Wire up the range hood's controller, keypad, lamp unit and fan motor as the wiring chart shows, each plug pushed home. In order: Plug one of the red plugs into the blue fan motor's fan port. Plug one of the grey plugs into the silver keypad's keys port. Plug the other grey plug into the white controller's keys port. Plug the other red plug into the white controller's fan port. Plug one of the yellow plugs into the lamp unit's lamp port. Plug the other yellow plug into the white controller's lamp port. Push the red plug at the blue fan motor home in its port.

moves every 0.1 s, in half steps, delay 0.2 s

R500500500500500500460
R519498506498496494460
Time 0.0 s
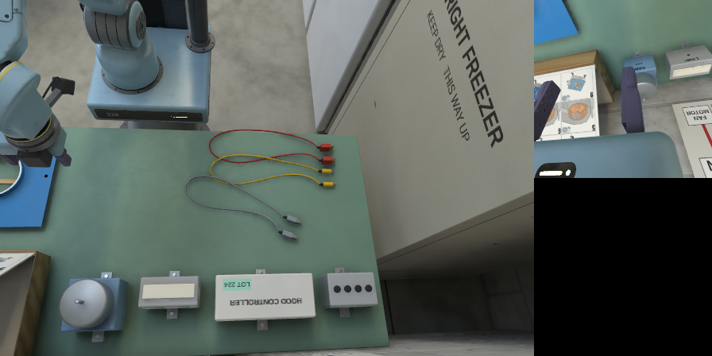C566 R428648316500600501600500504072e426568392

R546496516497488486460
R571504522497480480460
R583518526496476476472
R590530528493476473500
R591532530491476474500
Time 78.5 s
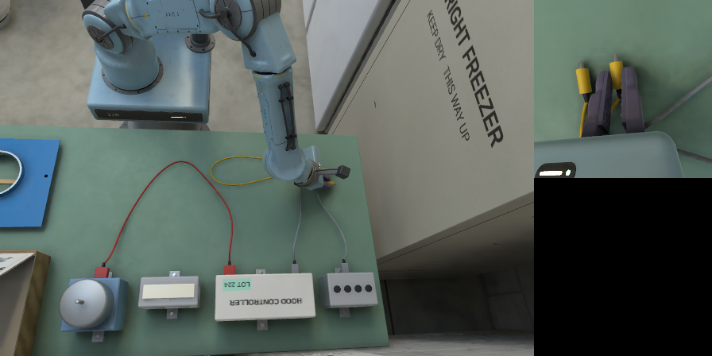C566 R565709339571570504506500400011e502608379

R480472581504508499500
R463464576505514496500
R445458543508524493500
R432460500512530492500
R427464466514532491500
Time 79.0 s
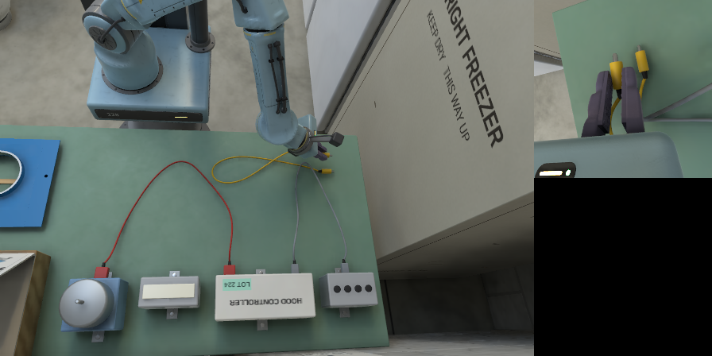C566 R557699356573568498494504400011e495594391

R428468447512534492500
R431474435512534492500
R429478430512534492500
R427482424512534492500e469488473
R429484425511534490500
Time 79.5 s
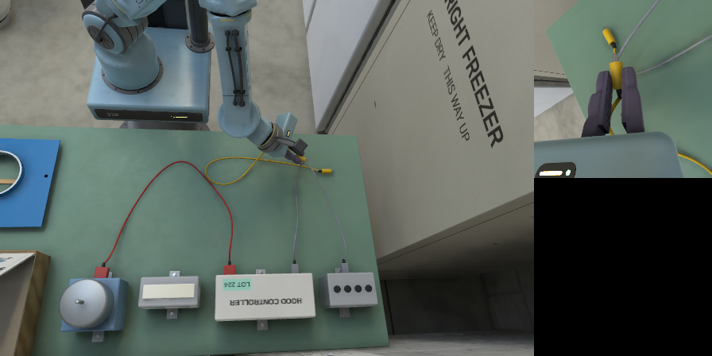C566 R537691342575563482464517408011e483587386

R429490425511534490500
R427492424512534492500
R427496426510534492500
R428498432509534490500
R426504435509534490500
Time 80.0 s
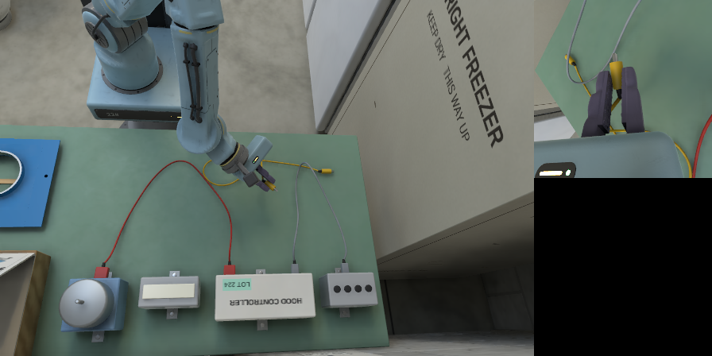C566 R518688322572560465439530427011e475585377

R427506437509534490500
R426510439509534490500
R425514444511534490500
R424518446511534490500
R423522451509534490500
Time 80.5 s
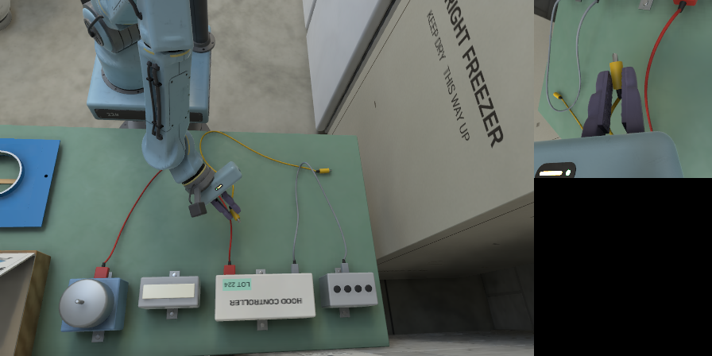C566 R500690306565558450424541450011e470587370

R423526455509534490500
R423530457509534490500
R426538458509534490500
R432542458509532490500
R446542460506524492500
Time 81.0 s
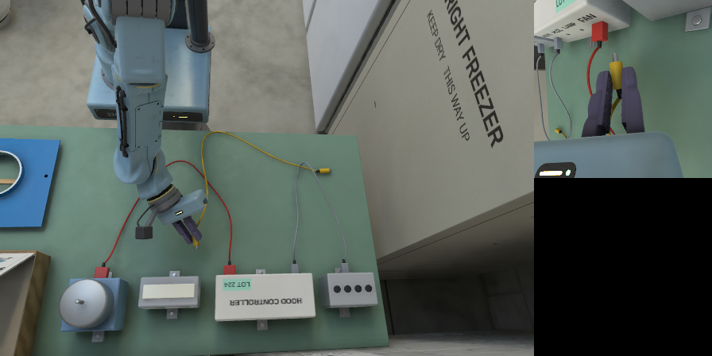C566 R478698293550558436417553483011e463593356

R465534466502516495500
R485520480
hold
R500500500500500500500
hold
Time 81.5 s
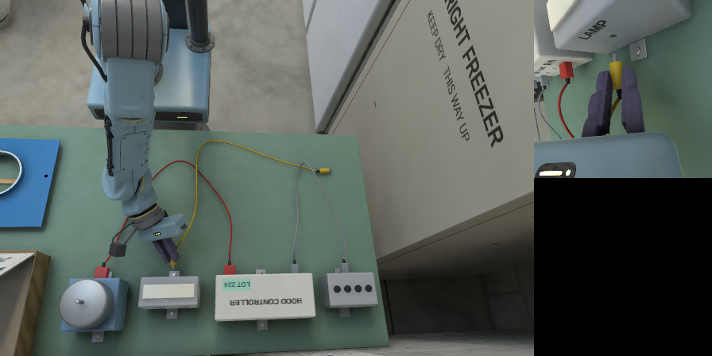C566 R469705285544558431418557496011e461600348

R499500498
R499500492502502499500
R501500485
R501500485
R500500487
R501500491
R501500491
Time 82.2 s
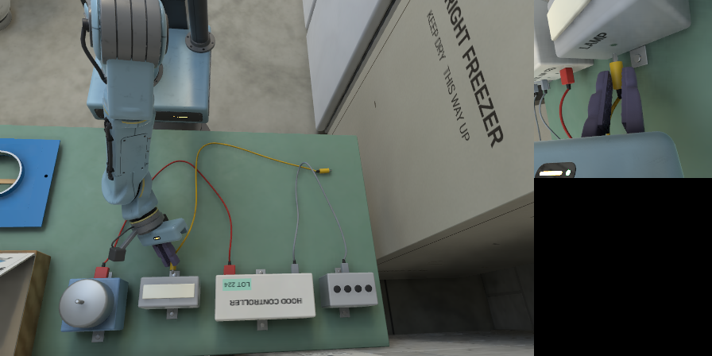C566 R470705283543558431418557497011e461600348

R500500489
R500500487
hold
R500500494
hold
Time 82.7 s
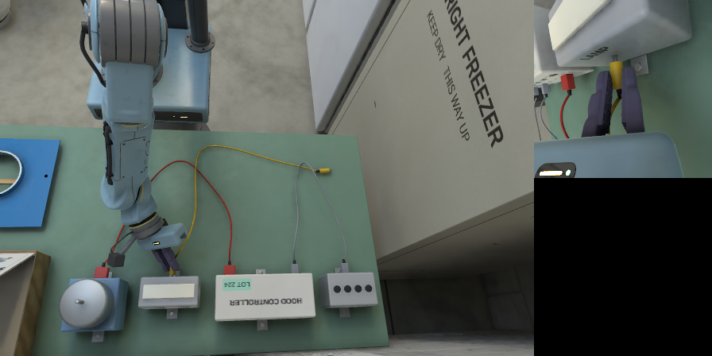C566 R470705280544559432418557497011e461601347

hold
R500500494
R500500489
R500500487
R500500487
R501500485498502501500
R500500483
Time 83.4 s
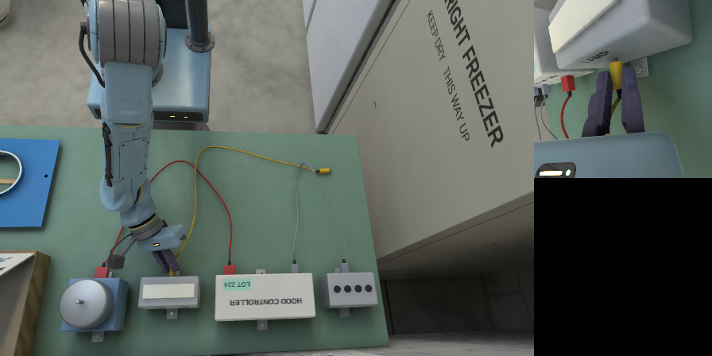C566 R470705280544559432418557497011e460601347

hold
hold
R500500494
R501500497
R500500500
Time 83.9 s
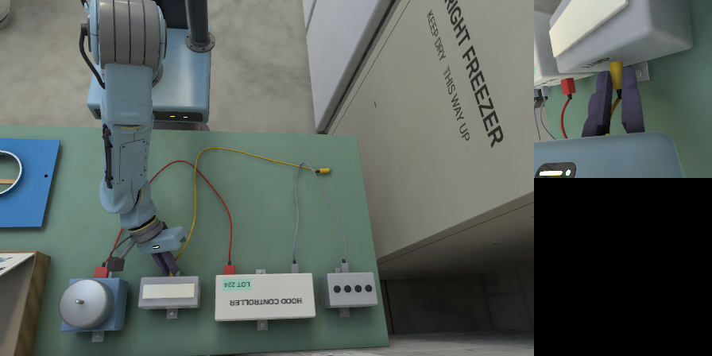C566 R470705279544559432418557497011e461601346

hold
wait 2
R501500497500500500510
R501500497500500500509
R501500497
hold
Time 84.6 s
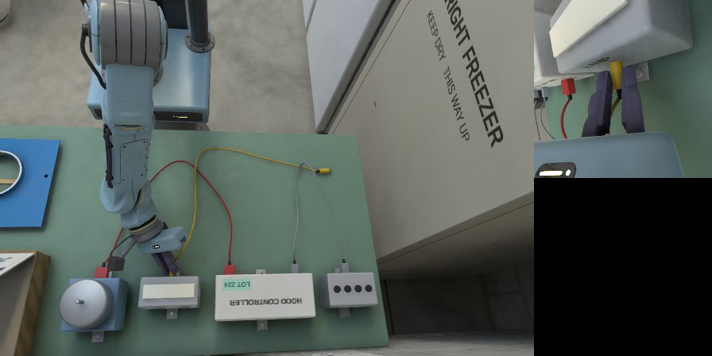C566 R470705279543558431418557497016e461602346

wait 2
R499498503
R494496506
R486488515
R485478524
R504464535497492503500
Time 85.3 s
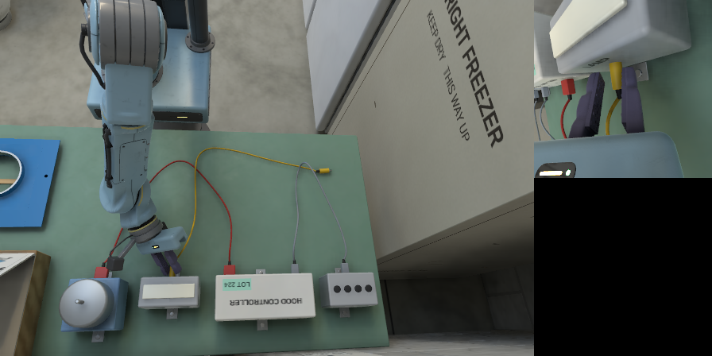C566 R469705279543558431418557497020e461601347

R527456541494480506500
R548460547492472507500
R560472549490468508500
R567480551489466510500
R567482551489464510500
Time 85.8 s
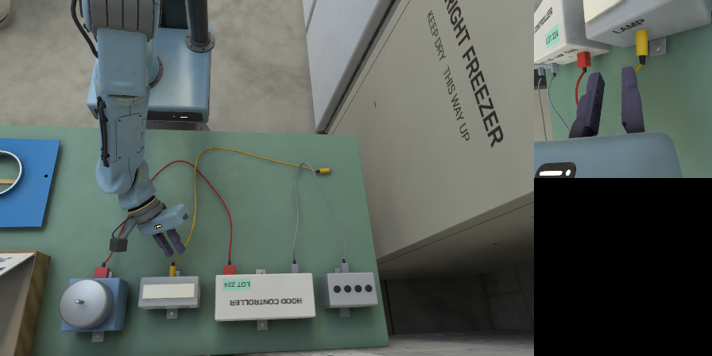C566 R475695290551557436417553481020e460592357

R568486548489464510500e526490531
R568490548488464508500
R570492550488464508500
R565492547489466510500
R567494546489466510500
